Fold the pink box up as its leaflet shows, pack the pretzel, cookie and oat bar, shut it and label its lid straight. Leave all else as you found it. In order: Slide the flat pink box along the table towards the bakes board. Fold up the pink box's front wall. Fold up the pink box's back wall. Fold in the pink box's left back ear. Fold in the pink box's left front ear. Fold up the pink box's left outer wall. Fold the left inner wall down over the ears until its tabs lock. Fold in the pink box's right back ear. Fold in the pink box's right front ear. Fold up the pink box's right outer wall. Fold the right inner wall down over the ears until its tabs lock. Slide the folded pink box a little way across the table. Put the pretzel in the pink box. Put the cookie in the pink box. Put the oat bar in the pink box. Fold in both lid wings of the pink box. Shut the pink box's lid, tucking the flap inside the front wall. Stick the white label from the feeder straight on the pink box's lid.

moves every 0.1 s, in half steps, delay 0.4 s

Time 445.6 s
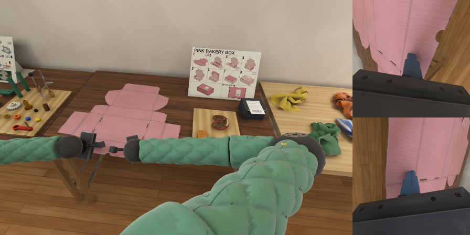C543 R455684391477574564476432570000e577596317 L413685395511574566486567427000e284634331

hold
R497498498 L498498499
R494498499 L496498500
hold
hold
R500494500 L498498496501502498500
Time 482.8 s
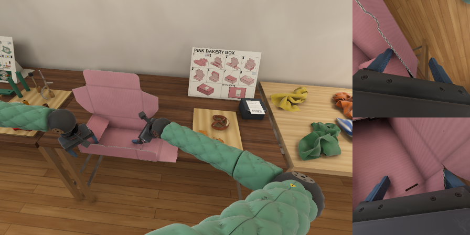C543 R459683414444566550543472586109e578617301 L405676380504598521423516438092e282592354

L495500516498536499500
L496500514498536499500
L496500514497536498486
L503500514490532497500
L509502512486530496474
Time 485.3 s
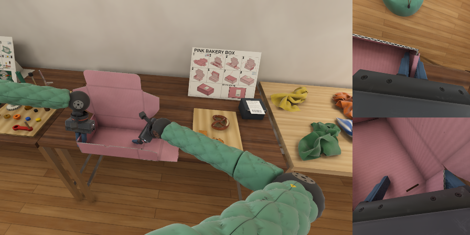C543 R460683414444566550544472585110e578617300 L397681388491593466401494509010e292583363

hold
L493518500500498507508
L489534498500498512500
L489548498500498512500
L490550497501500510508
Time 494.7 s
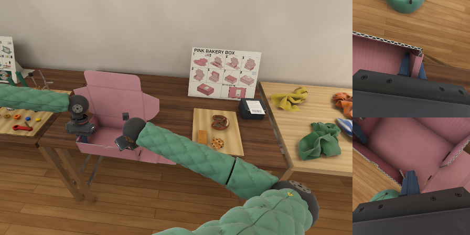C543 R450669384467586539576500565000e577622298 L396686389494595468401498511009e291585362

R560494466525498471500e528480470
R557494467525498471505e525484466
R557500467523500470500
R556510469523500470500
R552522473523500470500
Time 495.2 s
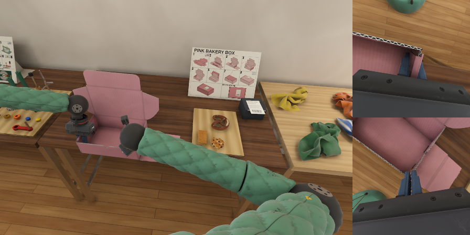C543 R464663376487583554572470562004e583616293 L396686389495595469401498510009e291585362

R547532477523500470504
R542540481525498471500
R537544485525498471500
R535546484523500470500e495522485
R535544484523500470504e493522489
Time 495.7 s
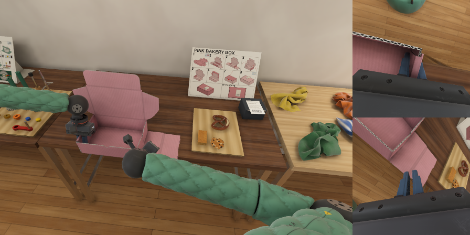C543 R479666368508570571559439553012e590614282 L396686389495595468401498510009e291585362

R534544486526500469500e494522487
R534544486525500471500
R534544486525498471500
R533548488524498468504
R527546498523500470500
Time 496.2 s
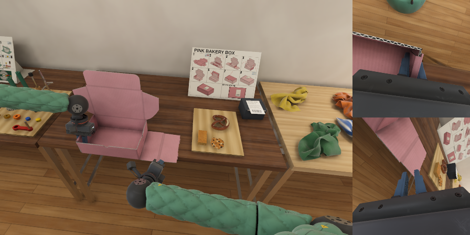C543 R490679364524547585537415537016e590618275 L396686389495595469400498510009e291585362

R523548509525500471500
R514546523520500475500
R506540529517500480500e469530528
R503522523509500489500
R499506509502500497503 L492524490497498510500
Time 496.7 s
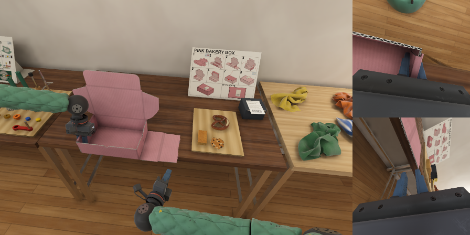C543 R499692362533519593511402516020e587625271 L396686389495595468400498510009e291585362

hold
hold
hold
hold
hold
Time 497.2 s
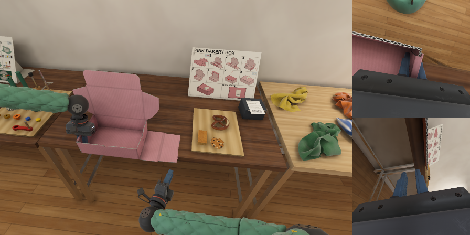C543 R501699367534505594498400506023e582631275 L396686389495595469400498510009e291585362

hold
hold
R498496499
hold
hold
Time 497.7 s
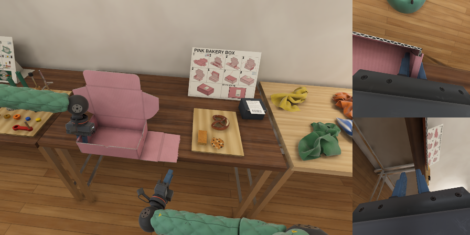C543 R501699367534505594498400506023e582631275 L396686389495595469400498510009e291585362

hold
R500498542
R504492578499500502505
R503470560498500515500
R499448521498498527514e521468504
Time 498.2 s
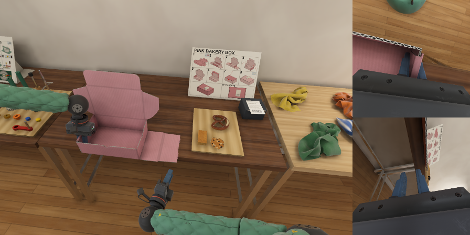C543 R501699367534505594498400506023e582631275 L396686389495595468400498510009e291585362

R492434498496494526500e530460497
R484426495496492518514e528460496 L493524489
R476434497497492517500
R467440501499490518516
R455444501501488510500
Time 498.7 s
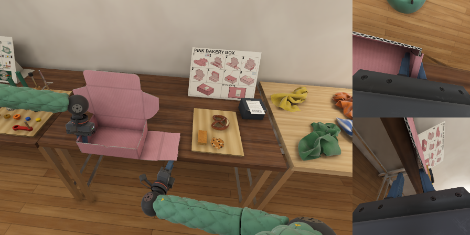C543 R501692378532511594511401508037e582628278 L396686389495595468400498510009e291585362

R447442503502486501515
R435446503501484494500e490496531
R426450502502484489506e482502541
R421458503501486479500e475512545
R425468504499488471500e468516549
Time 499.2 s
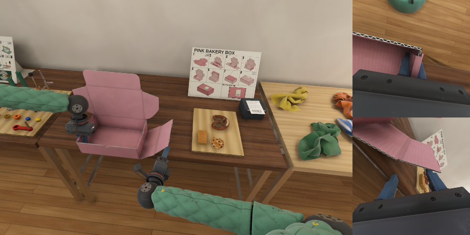C543 R492675378521516596523403512077e588621277 L396686389495595468400498509009e291585362

R430476504496488467500e467512550
R437482504495488466500e470508550
R454488502495490466500e477500542
R468494502495490466500
R478496501495488466500
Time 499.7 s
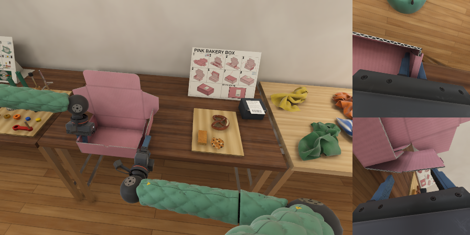C543 R473665379511515598504401514088e583622286 L396686389495595468400498509009e291585362

R481500500493486465500
R481500500493486465500
R481504500491488469497
R483504501488486469500e497476528
R484506500488484469500e500470531
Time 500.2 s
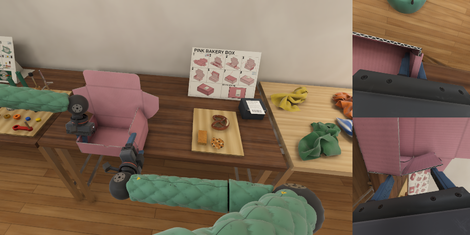C543 R463663380505518598468407519088e578621297 L396686389495595468400498509009e291585362

R484506500486482473500
R484508500481480477500
R487508499479480478500
R487508499477480479500
R488508500476480481500
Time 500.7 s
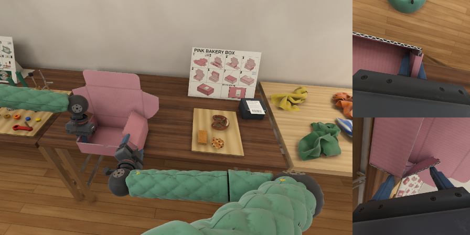C543 R460664381500526596442421521085e578616302 L396686389495595468400498509009e291585362

R490508501475478483497
R493510500475476483500
R495508501478478486500
R496504502485488491500
R497502501495496497500
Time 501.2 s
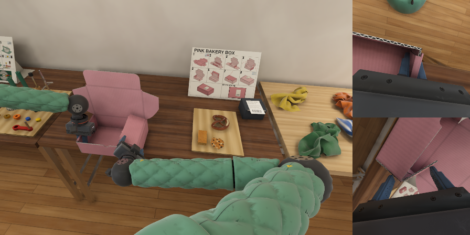C543 R458667381490546588424440523085e580606307 L396686389495595468400498509009e291585362

hold
hold
hold
hold
R498504499488492493500
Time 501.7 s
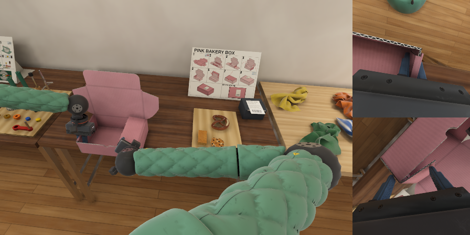C543 R457669382484558580416449520082e582597310 L396686389495595468400498509009e291585362

R497508501477484484497e494452534
R496510502473480483500e489442540
R496512502472480485496
R499510502472482485500
R499510502472482485500
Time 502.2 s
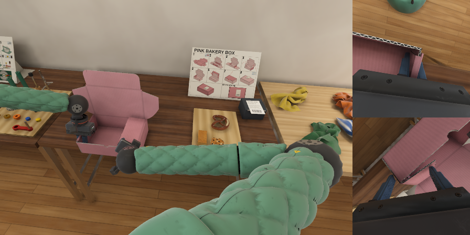C543 R457669382483563575414453520082e582596311 L396686389495595468400498509009e291585362

R499512502469482486500
R499512502471484487493
R501510503470486488500
R500512500467490489494
R500512500464494490500
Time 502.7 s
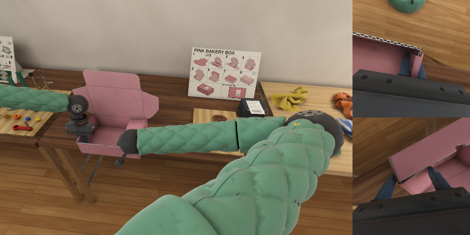C543 R457673382481583553406470513077e580581320 L396686389495595468400498509009e291585362

R500516500464494490492
R503516499466496491500e458478542
R501516498466498491490
R504518498466500491500
R501518498465500495490
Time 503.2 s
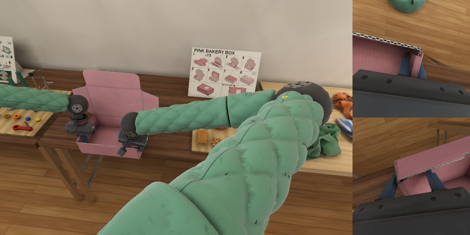C543 R458676383485596523402483511059e573569330 L396686389495595468400498509009e291585362

R507518497464502497490
R504518498466502498493
R508512495474500493500e467516524
R507506492481498486496e458506531
R508502491484496481500e454502533
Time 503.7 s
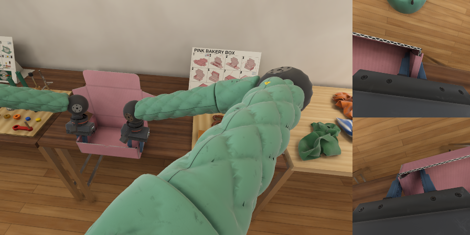C543 R460680382492599489401494513039e564565339 L396686389495595468400498509009e291585362

R508500491484496481470
R510498495489498484500
R510498495
R508498495
R502498497
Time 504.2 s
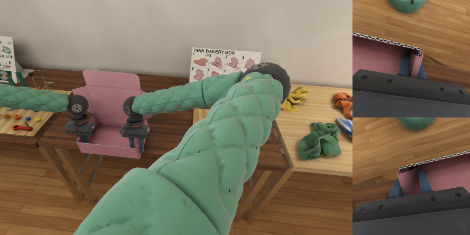C543 R462681382503594467401507511031e556566345 L396686389495595468400498509009e291585362

R502500497497498493500
R500500496499498502500
R500502496500498504500
R502502497500498504500
R502502497499500502500
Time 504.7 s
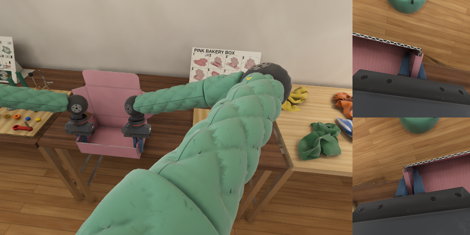C543 R463681381503593464401507511011e556566345 L396686389496595469400498509009e290585361

hold
hold
R504520498499500495508
R507536497498500487500e469518521
R507550497e465522523
R508558495499500490508
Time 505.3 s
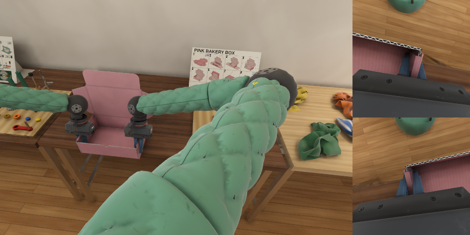C543 R463681381496594465401500510009e559568342 L396686389495595469400498509009e291585362

R507546492
R506536490497500493500
R507538488
R506536487491500495510
R506536487491500495503
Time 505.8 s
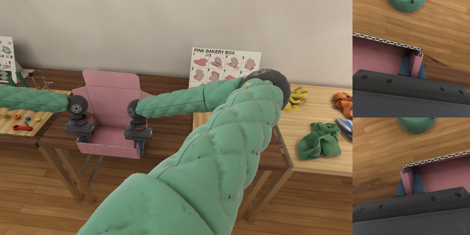C543 R463686381499594465401503511011e557569344 L396686389495595469400498509009e291585362

R506534487490500497497
hold
hold
R505532484488500497497
hold
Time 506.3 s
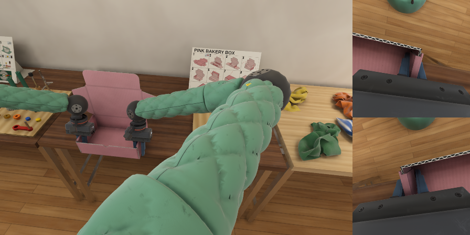C543 R464687382500595469401504511021e557569344 L396686389495595469400498509009e291585362

R503532483
hold
hold
hold
hold
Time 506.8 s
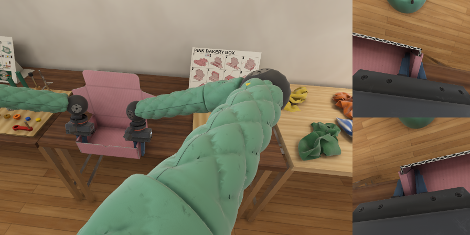C543 R464687382501595470401505511015e556569344 L396686389495595469400498509009e291585362

R503532483485500498485
hold
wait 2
R505522489491500495500 L495516492498498508500
R502504497499502495500 L498502496498500503500
R503492511500502496500 L499490509499498502500
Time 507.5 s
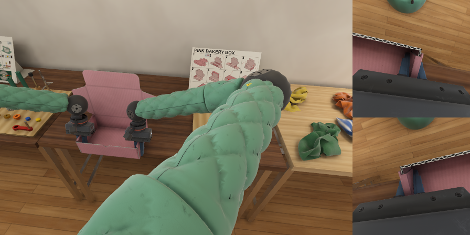C543 R463687382499595469401503511010e557570344 L396686389495595469400498509009e291585362

R503484530e479494515 L501484529
R506482544e470492522 L503482542
R507488551 L503486549
R507500551501502494500 L503498549e538504518
R507510554 L504508551e544508520
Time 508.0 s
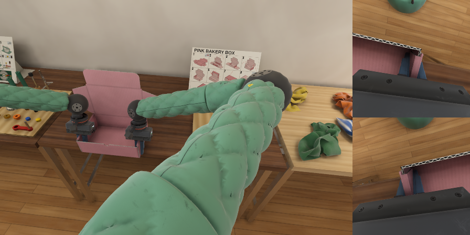C543 R464686386499595469401502510009e557569344 L396686392496595468400499509009e291585362

R507516539501502494500 L503514537503498502500e537512516
R504512516 L501510517
R502504501501502494517 L499502502502498504517
hold
R502500497
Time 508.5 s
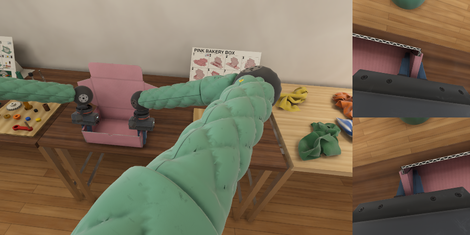C543 R465686399499595469400502509009e552570347 L398686405496595468400499509009e297585365

hold
hold
hold
L501502498500500500500
hold
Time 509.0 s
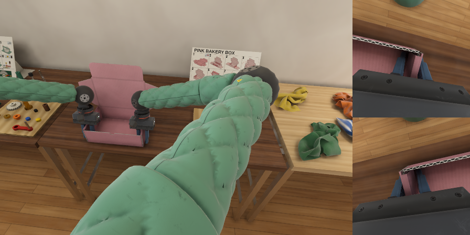C543 R465686400500596471401503510026e551569348 L397686406496595469400498508026e298584365

hold
R499462497 L499460497
R499422497e504468498 L501416498497498501503e494466506
R499402497500502500500e508456498 L504396498495486497500e487462502
R500400496500508500500e509458496 L504394493491472492500e478474494
R499402497502528497500e516458493 L501396494487458490500e469482486
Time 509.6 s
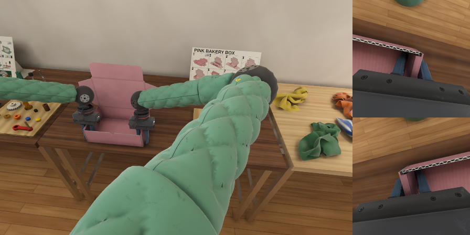C543 R465686400501596471401504510026e551569348 L398686406496595469400498508026e298585365

R497402501507550492500e517456492 L501396503485450486500e467482485
R502406501508560491500e518454485 L494400510483448485500
R512414500508560491507e524458480 L485404517485448486500
R542440497510562492500e540466466 L478406524484446488500
R571476494510560492514e546486460 L474408531483448485503
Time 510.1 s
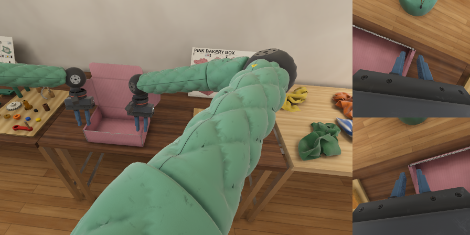C543 R465660400499596472403506525026e559553344 L398658406509592463401503483029e286573362

R585508491508560491500e547506458 L469420540485448486500
R591526492508562491521e544512459 L465430554485446486500
R590534494510560492500e542510458 L463462569483448485500
R590536494510560492506e539512458 L460494581483448485500
R587534495508560491500e535518462 L461516587484448488500
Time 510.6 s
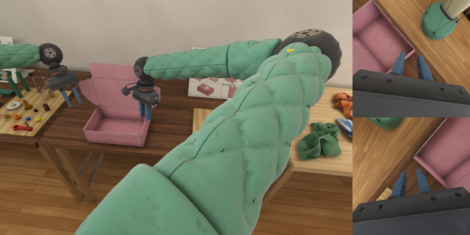C543 R473645400494598482429508569026e568544335 L394636411537585461419509442031e275569355

R588532497508560491507e531514465 L462524589485446486503
R589526507508560491500e520514475 L463530588487446487500
R587520518508560491507e517516480 L466526580488452488500
R583512532506560494500e507512492 L478516548492470493500
R582508543502560497507 L493504515
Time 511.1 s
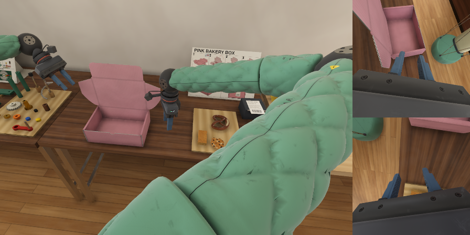C543 R497654398495600494479505598053e582545320 L384628431563573475458505409032e267570348

R581506547500562500500
R578502550500562500507 L501496498
R579502551501562498500e487510518
R578502550501562498506e485508521
R578500550500560500500e484514523
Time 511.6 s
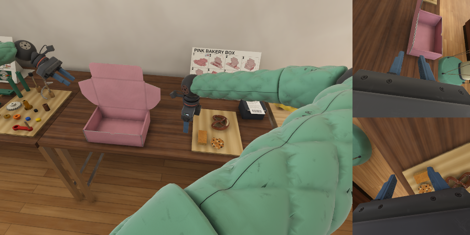C543 R521660405500600500536500593074e588547312 L377634448575566492491498400035e267575347

R576500548500560500507e481516528
R577506547501562498500e478524533
R579502551501562498503e473518537
R576506548500560500500
R572512546501562498500
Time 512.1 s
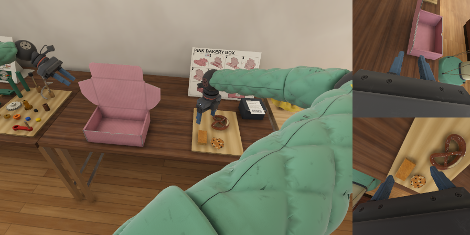C543 R545661420499600500585501553094e587550314 L377633448575566492491498400035e267575347

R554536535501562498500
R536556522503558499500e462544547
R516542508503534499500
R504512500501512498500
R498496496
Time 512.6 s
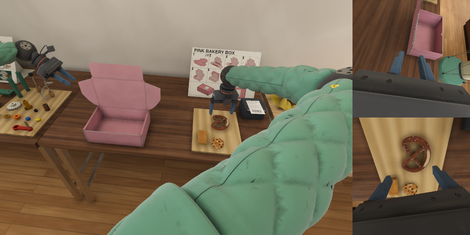C543 R564664433500600499600500503097e584554318 L377634448575566492491498400035e267575347

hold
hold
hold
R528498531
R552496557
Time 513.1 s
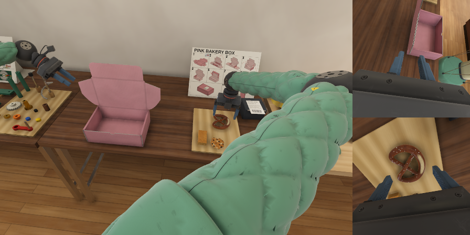C543 R569672436500600500597500475097e581558322 L377633448575566492491498400035e267575347

R537496543
hold
R502494497
hold
hold
